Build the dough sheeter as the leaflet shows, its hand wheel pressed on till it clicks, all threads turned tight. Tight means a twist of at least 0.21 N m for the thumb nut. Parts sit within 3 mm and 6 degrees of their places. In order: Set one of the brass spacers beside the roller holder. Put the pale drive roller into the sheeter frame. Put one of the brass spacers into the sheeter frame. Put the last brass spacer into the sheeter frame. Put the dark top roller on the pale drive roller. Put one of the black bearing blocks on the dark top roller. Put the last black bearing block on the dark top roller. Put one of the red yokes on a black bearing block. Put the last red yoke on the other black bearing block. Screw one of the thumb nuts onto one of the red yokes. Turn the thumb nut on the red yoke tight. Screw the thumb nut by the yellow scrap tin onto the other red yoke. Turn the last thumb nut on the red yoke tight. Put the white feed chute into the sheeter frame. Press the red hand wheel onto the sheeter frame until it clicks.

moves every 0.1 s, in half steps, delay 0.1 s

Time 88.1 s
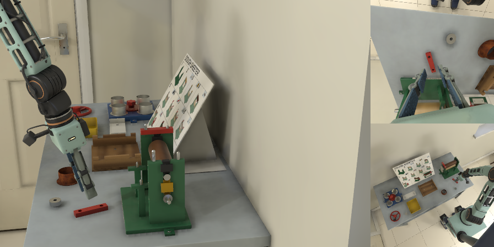C519 R437648550523597512452500588038e378504545

hold
hold
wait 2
R502514499
R504526501500502500500
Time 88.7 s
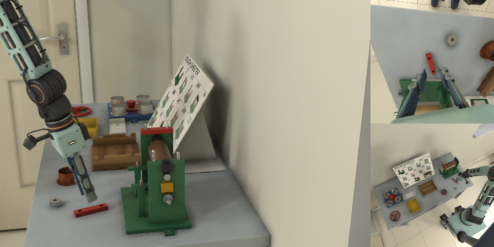C519 R437649550523597512452500588038e379504544

R504536501
R503538501
R500532500
R500522500500500500462
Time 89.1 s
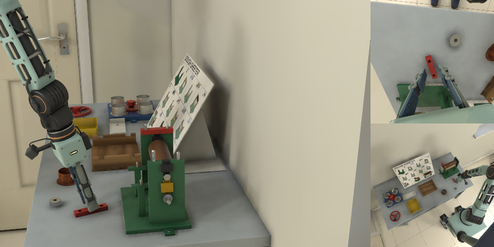C519 R437657550522597512453500588038e385510542

R500512500
hold
hold
hold
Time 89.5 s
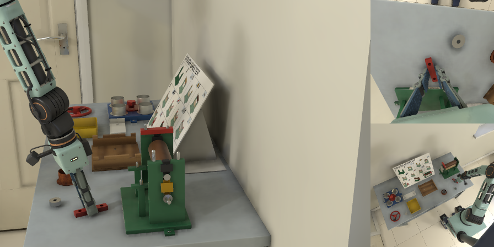C519 R437659550523597512453500588017e385511541

hold
R500498500
R500482500
R500462500
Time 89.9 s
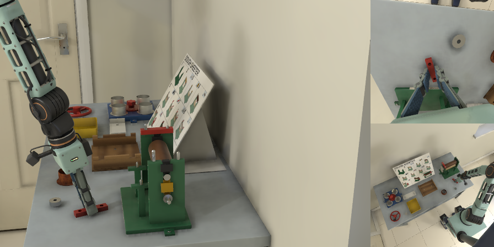C519 R437658550522597512453500588017e385510542

R504434499
R510410497500502500500
R521396493500504500500
R532392490500506500500
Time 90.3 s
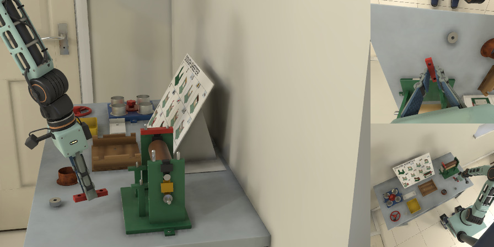C519 R439642549523597511454500589017e374499549

R545396483500508500500
R558400477500512500500
R569408474502512499500
R576416474500514500500
